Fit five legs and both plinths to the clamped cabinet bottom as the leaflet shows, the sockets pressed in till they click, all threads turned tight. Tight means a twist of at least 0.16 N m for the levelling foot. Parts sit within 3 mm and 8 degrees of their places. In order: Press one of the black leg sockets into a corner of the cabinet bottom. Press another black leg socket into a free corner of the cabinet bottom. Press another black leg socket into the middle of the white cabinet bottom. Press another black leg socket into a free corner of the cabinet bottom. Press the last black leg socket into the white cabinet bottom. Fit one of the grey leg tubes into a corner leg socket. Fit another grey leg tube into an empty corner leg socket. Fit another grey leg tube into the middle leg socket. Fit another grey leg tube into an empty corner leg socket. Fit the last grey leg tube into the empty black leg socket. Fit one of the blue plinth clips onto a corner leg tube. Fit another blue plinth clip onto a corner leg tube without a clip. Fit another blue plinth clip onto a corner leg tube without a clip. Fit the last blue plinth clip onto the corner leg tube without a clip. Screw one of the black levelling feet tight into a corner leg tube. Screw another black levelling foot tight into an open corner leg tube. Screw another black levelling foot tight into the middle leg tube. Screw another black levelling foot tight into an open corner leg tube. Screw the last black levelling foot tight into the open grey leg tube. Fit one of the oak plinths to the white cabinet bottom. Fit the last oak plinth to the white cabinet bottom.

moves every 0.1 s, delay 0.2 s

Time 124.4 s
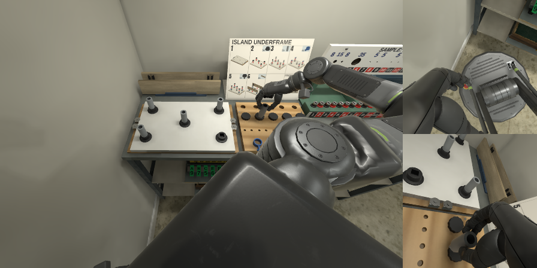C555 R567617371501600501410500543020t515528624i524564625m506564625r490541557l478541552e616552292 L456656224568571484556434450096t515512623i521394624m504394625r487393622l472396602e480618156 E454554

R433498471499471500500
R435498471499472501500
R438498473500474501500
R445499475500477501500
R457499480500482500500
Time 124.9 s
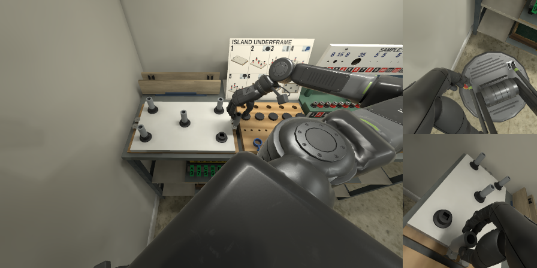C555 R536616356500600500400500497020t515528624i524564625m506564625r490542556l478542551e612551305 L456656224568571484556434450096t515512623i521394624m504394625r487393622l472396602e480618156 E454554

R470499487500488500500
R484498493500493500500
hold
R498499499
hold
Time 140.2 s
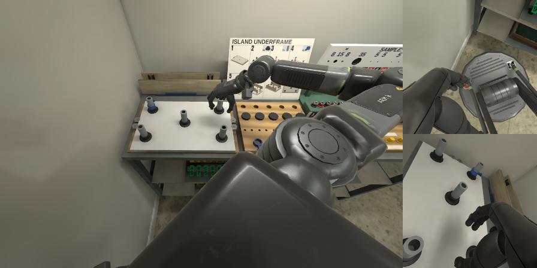C555 R525614366499600501407499536056t515511624i524582626m507582625r490540566l478539559e607552316 L457656224569571484556434450096t515512623i521394624m504394625r487393622l472396602e480618156 E454554

R566506481499498499500e515508441
R567506482499498499500
R566506482500498499500
R567507482500498499500
R566508481500498499500
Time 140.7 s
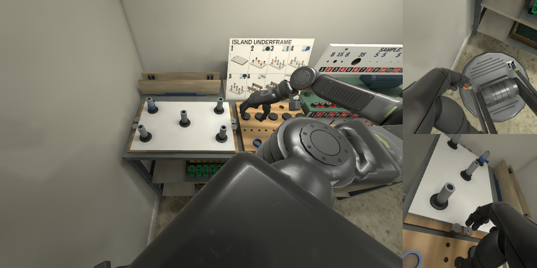C555 R558617357499600500406499533056t515511624i524582626m507582625r490540566l478539559e616556287 L456656224568571484556434450096t515512623i521394624m504394625r487393622l472396602e479618156 E454554

R565508482500498499500
R567510482499498499500e498508476
R566511483499498499500e497510483 Le503499499
R565513483500498499500e498509490
R560514483500498499500e498507494
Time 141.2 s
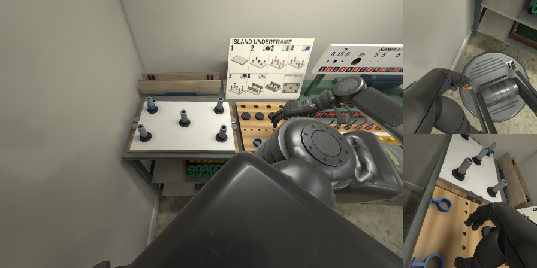C555 R591621348499600500405499530056t515511624i524582626m507582625r490540566l478539559e617558270 L456655224568571484556434450096t515512623i521394624m504394625r487393622l472396602e479618156 E454554

R551517485
R537516489
R522516494499499499500
R509509498
R502503499
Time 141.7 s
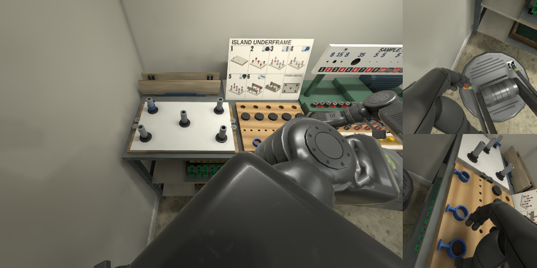C554 R616630341499600500404499528056t515511624i524582626m507582625r490540566l478539559e615564268 L456656224569571484556434450096t515512623i521394624m504394625r487393622l472396602e479618156 E454554

hold
hold
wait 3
R498498501
hold
hold
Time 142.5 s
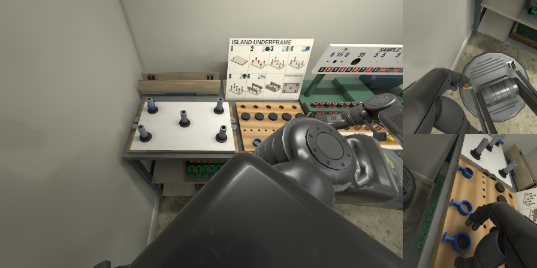C554 R617632341500600500404500528056t515511624i524582626m507582625r490540566l478539559e615565269 L456656224568571484556434450096t515512623i521394624m504394625r487393622l472396602e479619156 E454554

hold
R498504501501500500500t500505500i500496500m500495500
R497509501501501500500
R497512500t500505500i500495500m500495500e499505500
R498511500t500504500i500495500m500495500e500501502
R499507500t500504500i500494500m500495500e502495505
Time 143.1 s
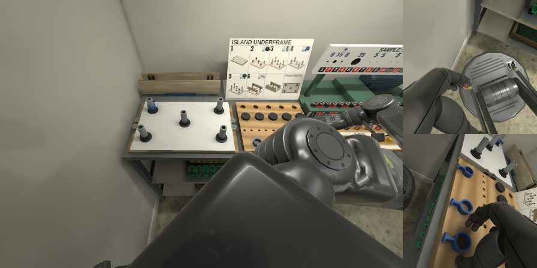C554 R617634341500600500404500528050t515514624i524579626m507578625r490540566l478539559e615566269 L456656224568571484556434450096t515512623i521394624m504394625r487393622l472396602e479619156 E454554

Rt500504500i500494500m500495500e502492503
R499499500500499500500t500504500i500494500m500495500
Rt500504500i500494500m500495500
R498498500500499500500t500504500i500493500m500495500
Rt500501500i500493500m500495500
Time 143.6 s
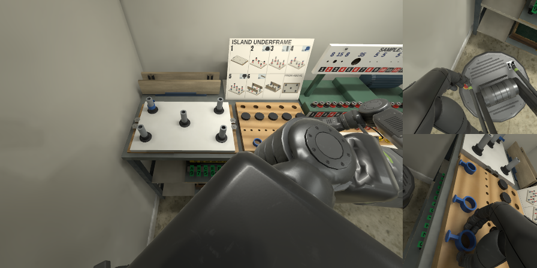C555 R617637341500600500404500528036t515520624i524571626m507571625r490540566l478539559e616564271 L456656224569571484556434450096t515512623i521394624m504394625r487393622l472396602e479618156 E454554

R499493500t500500499i500499500m500494500
R498487500t500508499i499496499m500497499r500500499
R491481500t501517497i499493498m499496498r500500497l501500498
R480479501t501520496i499492497m499495497
R465478502t501515497i499493498m499495498r500500497l501501497e502474492 Le501498498
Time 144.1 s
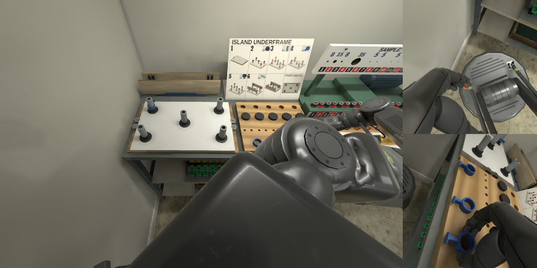C555 R617635341500600500404500527032t515519624i524566626m507566626r490540566l478539559e616563270 L456656224568571484556434450096t515512623i521394624m504394625r487393622l472396602e479618156 E454554

R450478503i499492498m500495498r500500497e503461497
R438480504500499500500t502515497m500494498l501500498e502462500
R432482505t502516496i499490497m500493497r500500497l500500498
R430484505t502517496l500500498
R429485505t502519495i498489497m500492497r500501497l500500498
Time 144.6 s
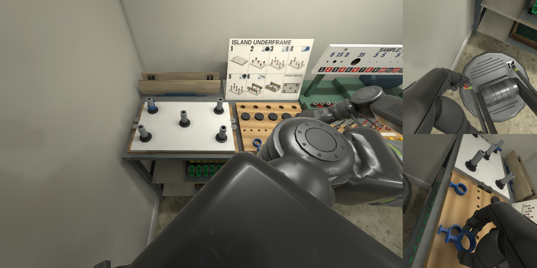C554 R599626342500600500404500527029t515522624i524567626m506567625r490540562l479540556e617550269 L456656225569571484556434450096t515512623i521394624m504394625r487393622l472396602e479619156 E454554

R429487504r500501497l500501498
R429488505l500501498
R428489504r500501498l500501498
R428490505
R429490504
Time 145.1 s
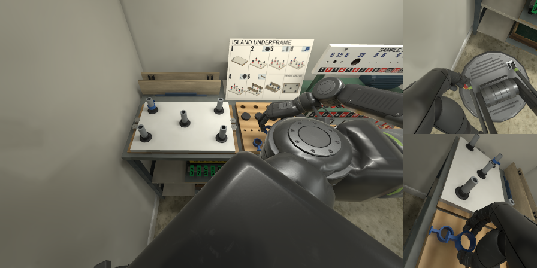C554 R565619344500600500404500527029t515522624i524567626m506566625r490541558l478541553e617542276 L456656224568571484556434450096t515512623i521394624m504394625r487393622l472396602e479618156 E454554

R429491505r499502499l500501499
R428491504
R428492504
R428492504500500500500e477517560
R428493505
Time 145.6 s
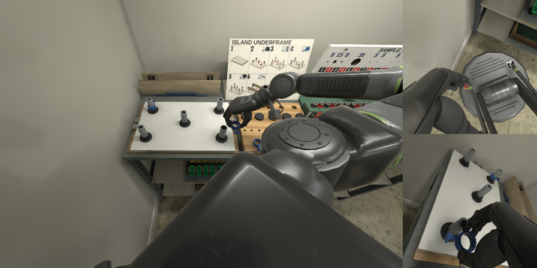C554 R531615346500600501403500526029t515523624i524567626m506566625r490543556l478542551e612534302 L456656224568571484556434450096t515512623i521394624m504394625r487393622l472396602e480618156 E454554

R429493505
R429494505
R427495505500500501500
R427496505
R428496504
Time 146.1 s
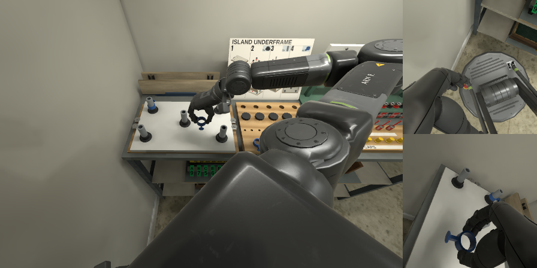C555 R497611348501600500403501526029t515523624i524567626m506566625r490543556l478542551e595546332 L457656224568571484556434450096t515512623i521394624m504394625r487393622l472396602e480618156 E454554

R428497504e433524536
R428498504e430518530
R429500504
R435503504
R443505503
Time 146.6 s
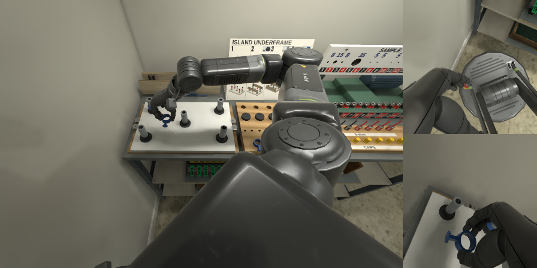C555 R463610350500600500403500526029t515523624i524567626m506566625r490543556l478542551e564560352 L457656224568571484556434450096t515512623i521394624m504394625r487393622l472396602e480618155 E454554

R457508503
R472510501
R488507501
R496503500
hold
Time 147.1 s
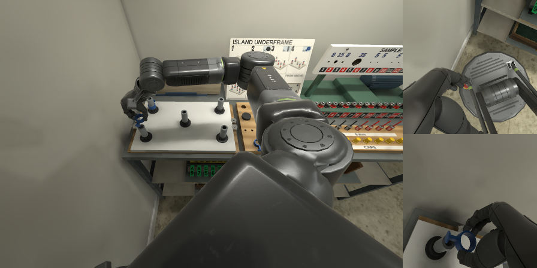C555 R439613351500600500403500526029t515523624i524567626m506566625r490543556l478542551e540565356 L457656224569571484556434450096t515512623i521394624m504394625r487393622l472396602e481618155 E454554

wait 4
R499500500
hold
hold
R502503492499499500500
R504506485498499501500
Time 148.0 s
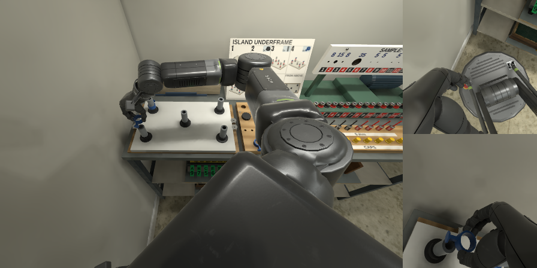C555 R438614351500600500403500526029t515523624i524567626m506566625r490543556l478542551e539566356 L457656224569571484556434450096t515512623i521394624m504394625r487393622l472396602e481618155 E454554

R504509485
R502510491499500501500
R501510496
R500511499
R499514500
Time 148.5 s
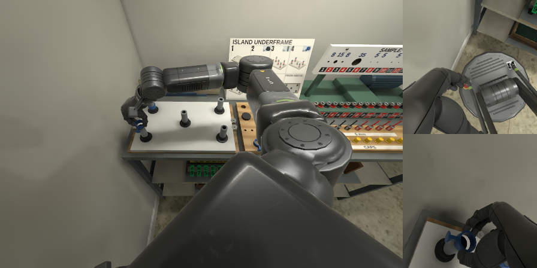C555 R439617346499600498403499525029t515523624i524567626m506566625r490543556l478542551e541567356 L457656224569571484556434450096t515512623i521394624m504394625r487393622l472396602e481618155 E454554

R499519500
R499524500
R499525501e499507498
R499521501
R499515500
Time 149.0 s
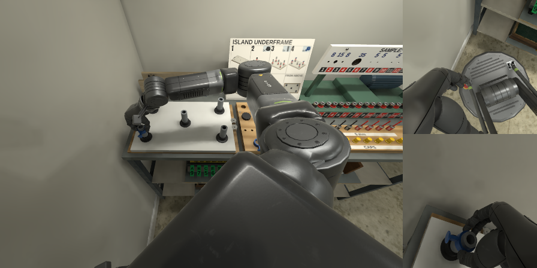C555 R439625346498600498403499525029t515523624i524567626m506566625r490543556l478542551e541571355 L457656224569571484556434450096t515512623i521394624m504394625r487393622l472396602e481618155 E454554

hold
R500503500
R500501500
hold
hold
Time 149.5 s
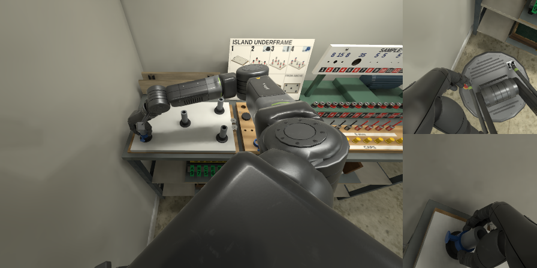C555 R439632346498600498403499525029t515523624i524567626m506566625r490543556l478542551e541573354 L457656224569571484556434450096t515512623i521394624m504394625r487393622l472396602e481618155 E454554

R499500500t501510499i499494499m500496499
Rt500501500i500499500m500499500
Rt500499500i500501500m500501500
R499498500t500499500i500502500m500502500
R499488500t500499500i500502500m500502500
R499476500t500498500i500503500m500503500
R499463500t500492500i500510500m500510500r500499504l500499503
R499460500t500489500i500513499m500513500
R501466501t500493500r500498507l501498506
